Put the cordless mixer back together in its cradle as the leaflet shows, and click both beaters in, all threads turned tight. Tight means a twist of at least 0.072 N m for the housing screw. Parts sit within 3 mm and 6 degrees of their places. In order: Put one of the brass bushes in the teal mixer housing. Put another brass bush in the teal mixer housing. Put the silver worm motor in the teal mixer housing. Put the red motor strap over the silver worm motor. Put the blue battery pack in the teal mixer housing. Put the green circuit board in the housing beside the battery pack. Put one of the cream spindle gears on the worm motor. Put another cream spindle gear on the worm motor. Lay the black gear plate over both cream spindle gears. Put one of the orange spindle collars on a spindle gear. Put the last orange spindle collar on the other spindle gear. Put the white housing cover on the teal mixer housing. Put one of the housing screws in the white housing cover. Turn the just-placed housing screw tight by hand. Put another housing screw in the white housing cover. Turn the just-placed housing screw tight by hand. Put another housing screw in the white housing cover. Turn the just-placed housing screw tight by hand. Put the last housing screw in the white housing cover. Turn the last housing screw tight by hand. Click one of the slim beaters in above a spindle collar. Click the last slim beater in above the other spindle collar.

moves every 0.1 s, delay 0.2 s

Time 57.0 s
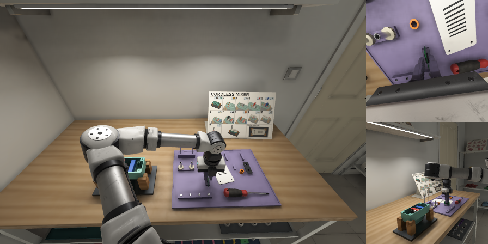C537 R528649339500600499600500503014e443570318

hold
hold
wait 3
R499491500
R496482500
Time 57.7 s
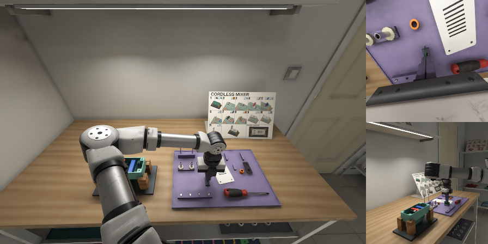C537 R528649339500600500600500503001e443570318

R481475501
R464473502
R450474503
R444476503e461493457
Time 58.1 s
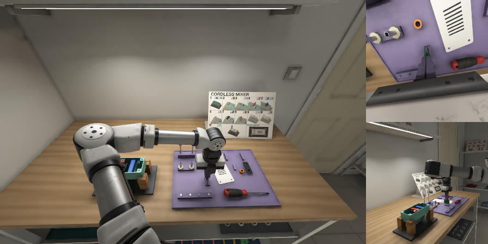C537 R524643339500600500600500503001e439567315

R440477503e463494453
R439479504499500500500
R438480504
R439480504
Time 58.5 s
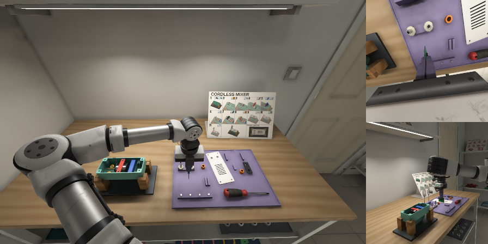C537 R502632340500600500600500503001e424562297

R439481503
R439482503
R438484504
R441487504
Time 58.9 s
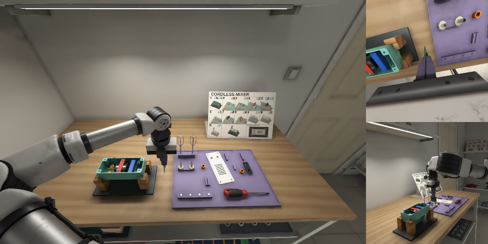C537 R476624342501600499600499503001e413560277

R453498503
R469509502
R485515501
R495514500
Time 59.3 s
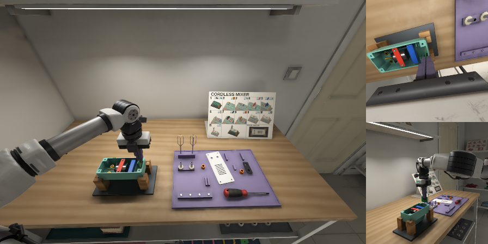C537 R452619343501600499600499503001e409560264

R500508500
hold
R501500500500501500500
R500500500
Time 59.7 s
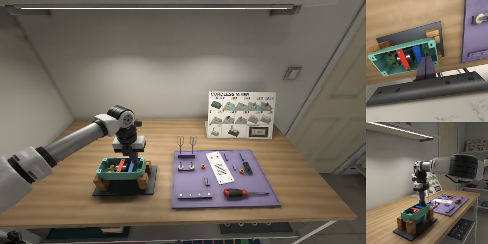C537 R448624344501600499600499503001e409563263

hold
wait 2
R500501500
R499503500500499501500
R499504500
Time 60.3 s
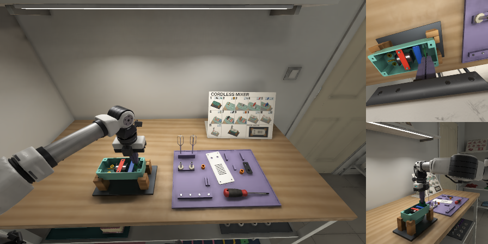C537 R448625344501600499600499502001e409563263

R499503500
R500503500
R500504500
R500505500
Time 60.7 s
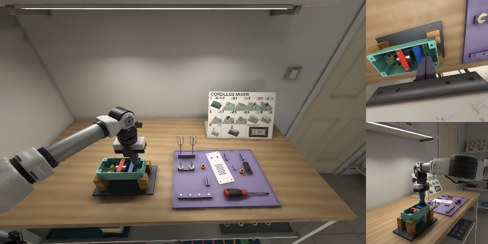C537 R448626343500600499600500503001e408564263

R500506500
R500506500
R500505500
R500505500
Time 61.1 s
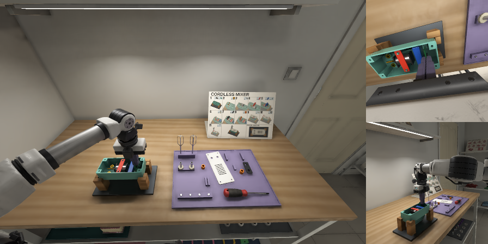C537 R448628343500600499600500503001e408564263

R500505500
R500505500
R500505500
R500505500
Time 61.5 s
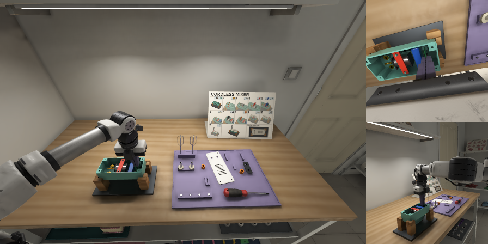C537 R448630343500600499600500503001e408565263

R500505500e499506500
R500504500
hold
R499501500499500500500
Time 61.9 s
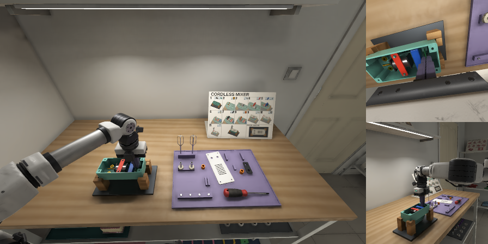C537 R448632343500600499600500503001e408567263

hold
hold
R500501500500500500510
R500501500500500500507
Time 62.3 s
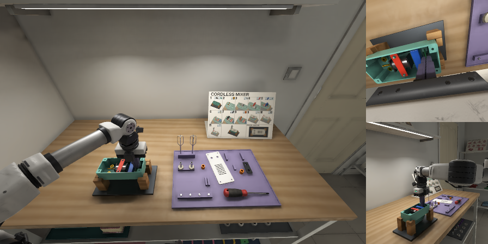C537 R448632343500600499600500503001e408567264

hold
hold
R499497500
R499491500
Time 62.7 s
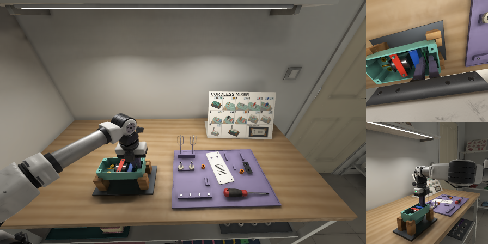C537 R448632343500600499600500503011e408567264

R500487500
R501486500
R500489500
hold
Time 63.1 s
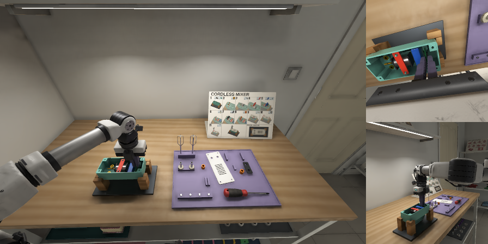C537 R448629343500600499600500503006e408566263

hold
hold
R511496503500506500517
R522493506500514500500
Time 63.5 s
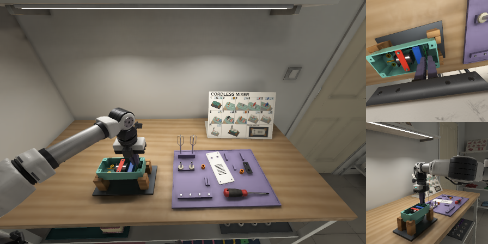C537 R448627343500600499600500503006e408564263

R532497509500524500500
R538505511500532500500
R540509512500537499500
R538510511500538499500
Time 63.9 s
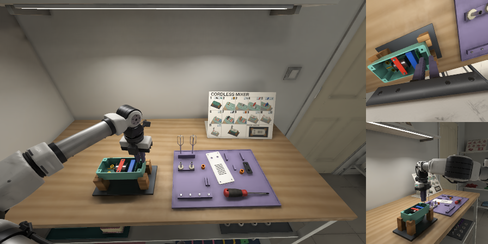C537 R456625346500600499599500484018e410564269

R535511510500537499500
R535511509500537500500
R535512510500538500500
R536513510500538500500
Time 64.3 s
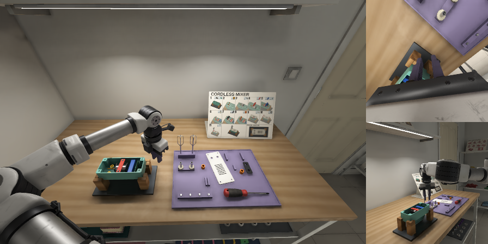C537 R472629350500600499576499435023e414568282

R536516510500536499500
R536517510499534499500
R529518508500526500500e517515525
R519518506500516500500
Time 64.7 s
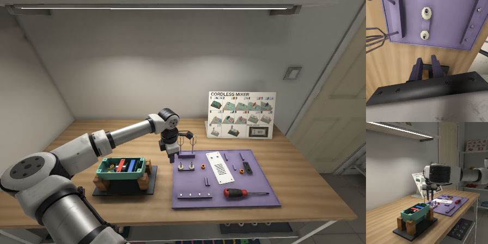C537 R487635355500600499530499405023e420572295

R509511503500507500500
R503504500
hold
R500500500
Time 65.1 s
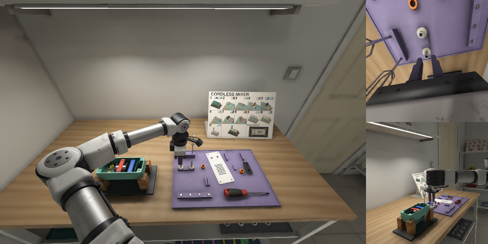C537 R496642357499600498503498400023e426577303

R500501501
R500507501501501499500
R501514500
R501514500501500500500
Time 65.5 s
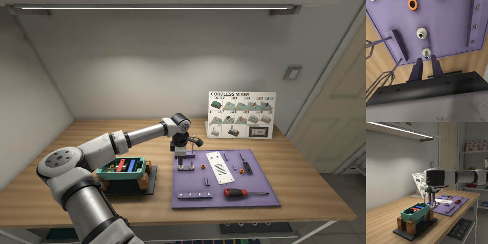C537 R496642357499600498504498400023e426577303

R501510500
R500506500
hold
hold
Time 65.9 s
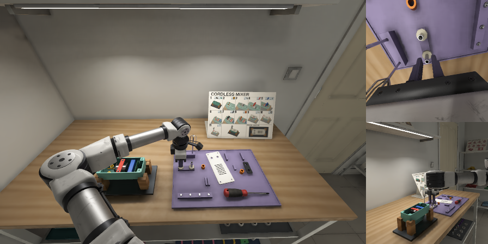C537 R496647357500600499503499400023e426579303

hold
R500500500500500500477
hold
hold
hold
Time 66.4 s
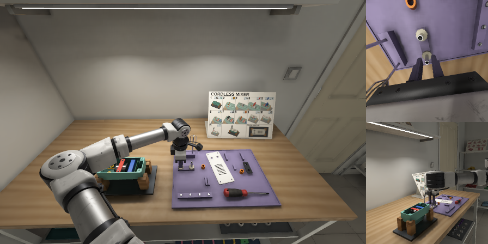C537 R496648357500600499503499400022e425580303

hold
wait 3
R500490500
R499479500
R495465499
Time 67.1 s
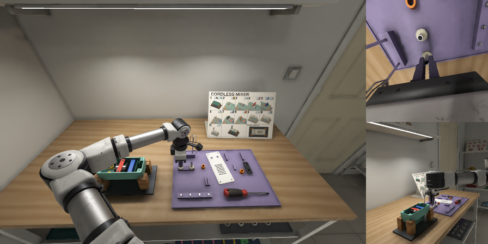C537 R496647357500600499503499400010e425579302

R487456498
R473452496
R461455494
R450463493
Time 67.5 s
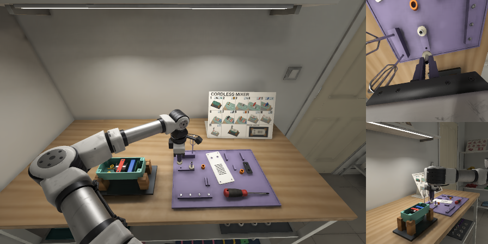C537 R494634357500600500503500400010e424573300

R443472493
R439479493
R438485492
R437489492
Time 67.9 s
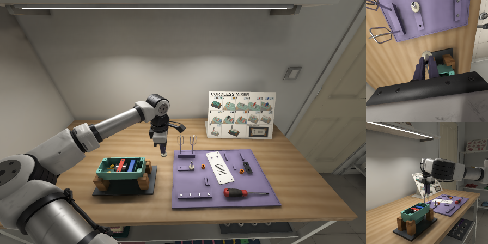C537 R474618354500600500503500400010e416566286

R436491492
R436493492
R436497492
R438505492
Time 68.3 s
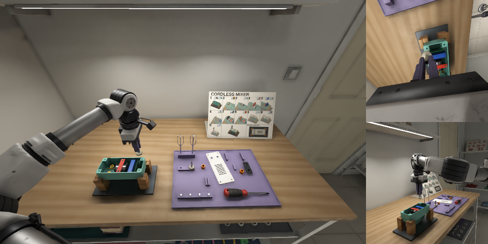C537 R444612350501600500503500400010e409565267

R443515493
R463525496
R484531499e497519496
R497527500
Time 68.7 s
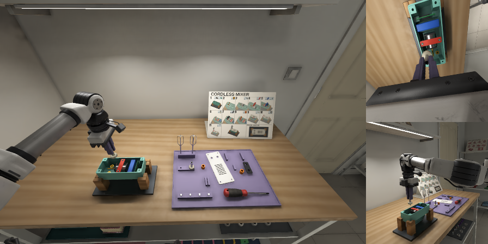C537 R421615347501600499503499400010e407568260

R500518500
R500508500
hold
hold
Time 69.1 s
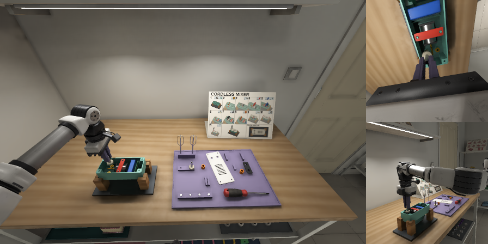C537 R417626347500600499503499400010e406575258

hold
R500502500
R500503501
R500504501
R500504500
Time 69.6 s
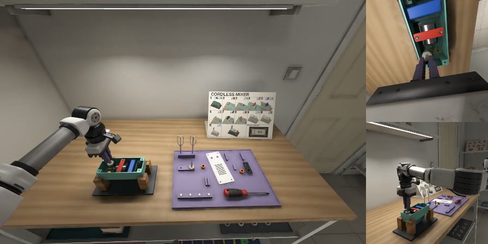C537 R417627347500600500503500400010e406575258

R500504500
R500504500
R500504500
R500505500
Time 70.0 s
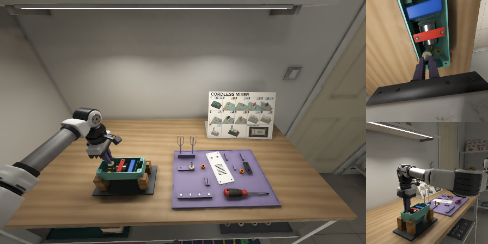C537 R417628347500600499503499400010e406576258

R499505500
R500504500
R500502500
hold
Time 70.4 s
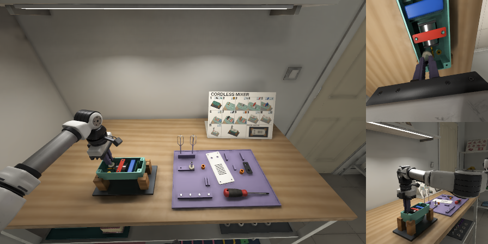C537 R417630347500600500503499400010e406576258

hold
R500501500500500500510
R500501500500500500506
hold
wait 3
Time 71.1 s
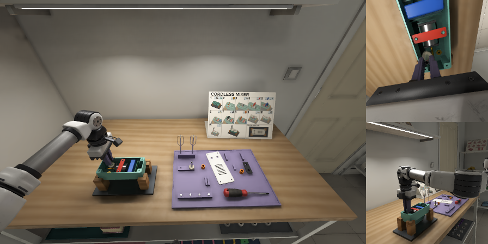C537 R417630347500600499503499400020e406577258

R500496500
R500490500
R500485500
R500484500
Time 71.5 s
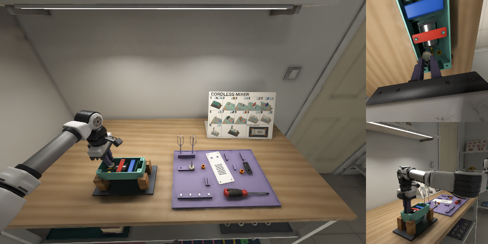C537 R417630347500600500503500400016e406577258

R500488500
R500494500
hold
hold
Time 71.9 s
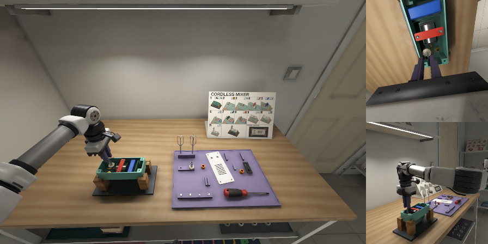C537 R417624347500600500503500400016e406573258

R509496501500500501507
R521492502
R537494504
R550499506
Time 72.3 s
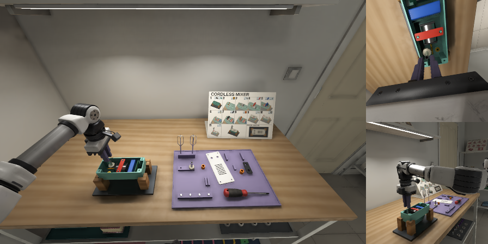C537 R418623347500600500503500400016e406573259

R559503507
R562505507500500499500
R562507506
R561508507e510504533
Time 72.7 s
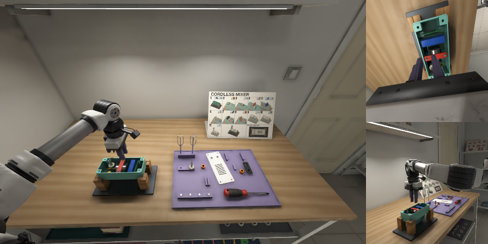C537 R438622350499600500503500400023e408571265

R562508507e513506537
R562509507e517503540
R562510506
R561510506
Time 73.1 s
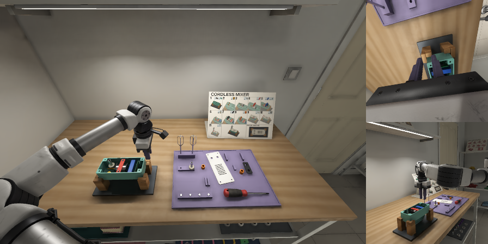C537 R464625353499600500503500400023e412572280

R561512507
R560515507
R554520506
R546524505
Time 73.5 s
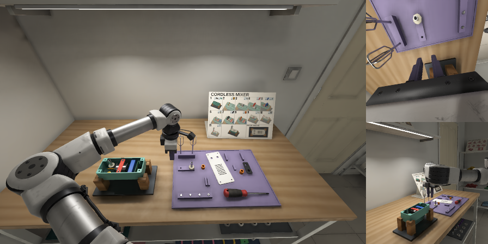C537 R493631356499600499503499400023e425573302

R529523503
R515518502
R505510500
R501504500
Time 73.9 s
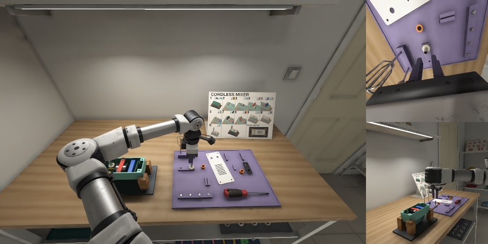C537 R509639357499600499503499400023e433576310

hold
hold
hold
hold
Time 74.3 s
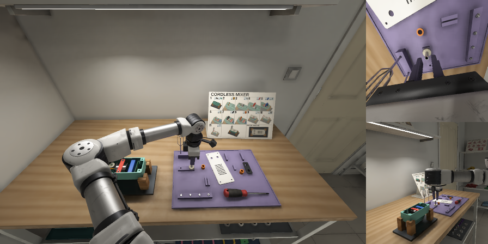C537 R510642358500600500503500400023e434578311

R500507500
R500515500
R500515501
R499510501e499509500
R499505500
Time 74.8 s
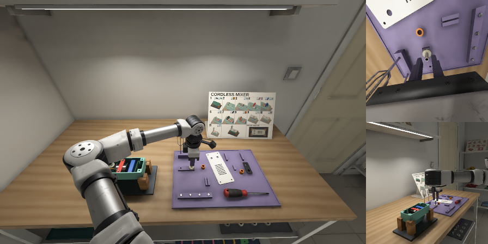C537 R510646358500600499503499400023e434580311

R500502500
hold
hold
R500500500500500499477
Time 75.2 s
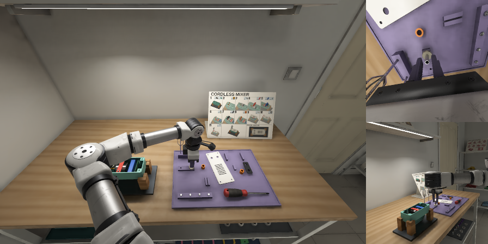C537 R510647358500600500503500400023e434581311

hold
hold
hold
hold
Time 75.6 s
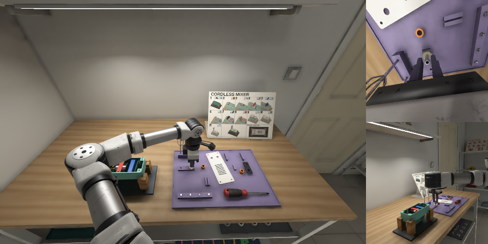C537 R510647358500600500503500400013e433581311

hold
R500491500
R499480499
R495467498
R488458497
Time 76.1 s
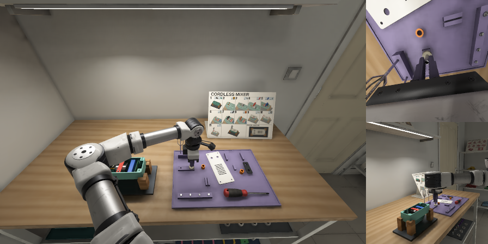C537 R510646358501600500503500400010e433581311

R474454495
R461456492
R449465490
R442476488
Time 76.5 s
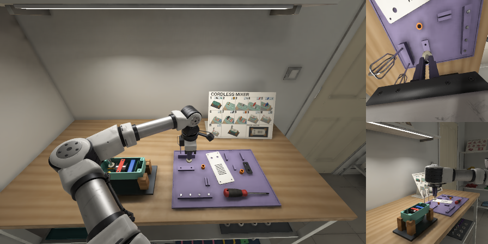C537 R504630356501600500503500400010e429572306

R439485487
R438490487e475503455
R437493488
R436495488
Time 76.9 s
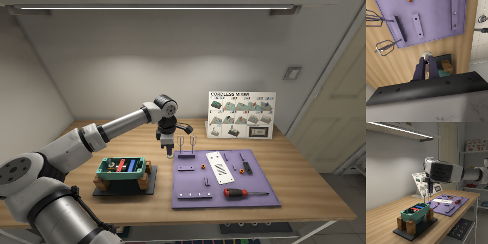C537 R478618351501600500503500400010e414569284

R436495487
R437496487
R437497487
R437499487e495490464
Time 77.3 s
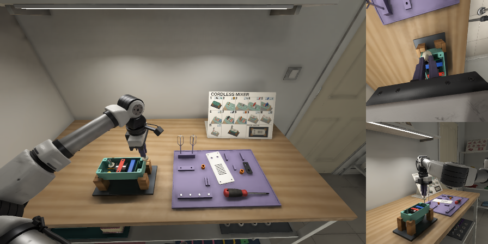C537 R455616346501600500503500400010e409570269

R438502488e497488467
R443506489
R462517492
R482525496
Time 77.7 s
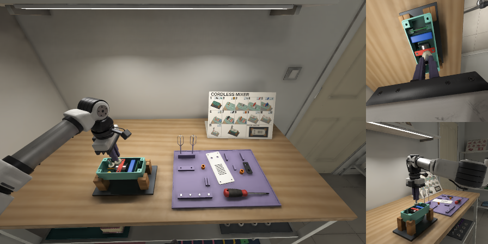C537 R425616340501600500503500400010e406568252

R495524500
R500516500
R501508500
hold
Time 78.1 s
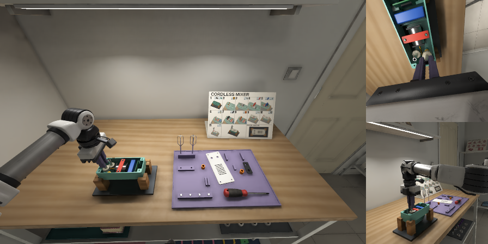C537 R417624338501600500503500400010e406572250

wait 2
R500500500
R500502500
R500503500
R500503500
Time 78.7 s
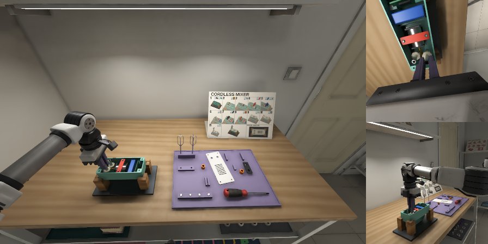C537 R418626338501600500503500400010e405573249

R500504500
R500504500
R500505500
R500505500
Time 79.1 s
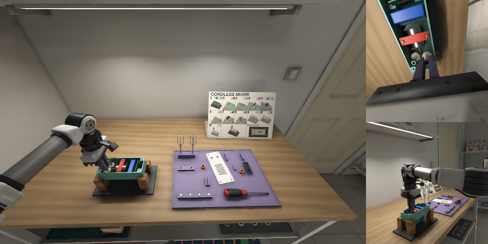C537 R418628339501600500503500400010e405574249

R500505500
R500504500
R500503500
hold
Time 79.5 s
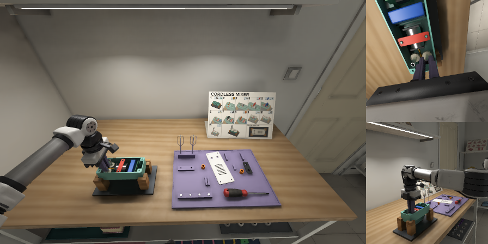C537 R418630338501600500503500400010e405575249

hold
R500501500500501500510
R500501500500501500506
hold
hold
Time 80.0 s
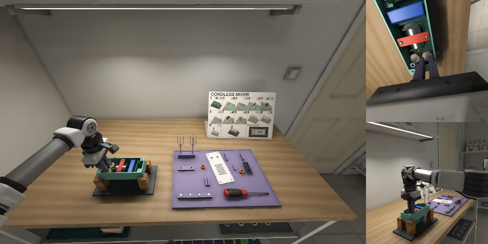C537 R417630339501600500502500400010e405575249

hold
hold
R500496500
R500490500
